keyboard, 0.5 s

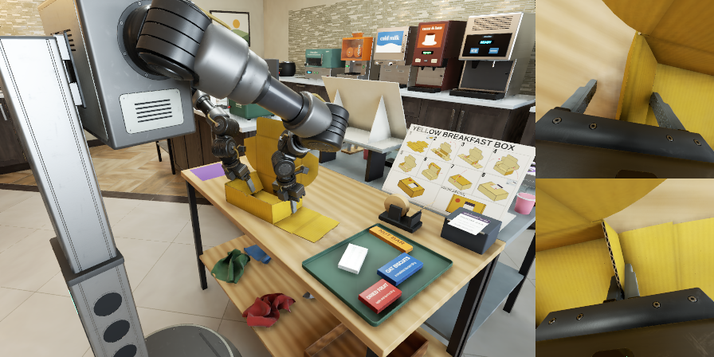R 83 550 951, 19 96 21, 75 0 -66, 2. L -108 529 1115, 30 91 31, 72 0 -69, 91. Base. Camera 1349, -1 41 91, 100 2 0

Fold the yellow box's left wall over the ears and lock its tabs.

R> x2 L> x65
